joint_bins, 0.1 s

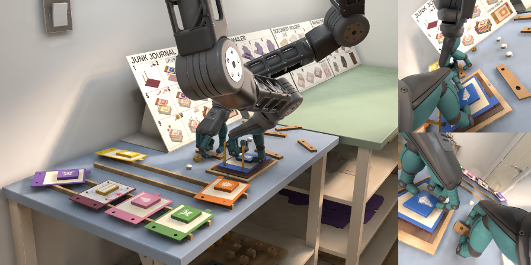R joints 9 32 -63 90 62 -46 -68, 259 -49 -1, 0 0 -100, -19 98 0, 17, tips 17 25 106, 17 69 107, 6 44 74, -10 40 66. L joints -19 2 -67 84 -55 -76 97, 150 -68 14, 0 0 -100, -96 -28 0, 25, tips 16 -19 106, 17 -74 108, 6 -45 63, -10 -43 56. Torso joints 648. Base. Camera -704 787 496, 74 -60 -32, -63 -78 0

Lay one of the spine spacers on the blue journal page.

128 128 128 127 128 128 128 44 128 128 128 128 128 128 128 128 128 128 128 128 128 128 128 127 128 129 128 25 128 128 128 128 128 128 128 128 128 128 128 128 128 128 128 128
